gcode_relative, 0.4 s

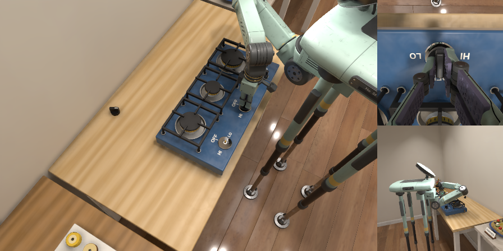R 283 245 104, -2 0 -100, -34 94 0, 11. Base. Camera -37 809 983, 38 -33 -87, -66 -75 0

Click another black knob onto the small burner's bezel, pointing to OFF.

G91 G1 X0.0 Y0.0 Z0.0 A-0.1 B-0.1 C0.0 S30.1
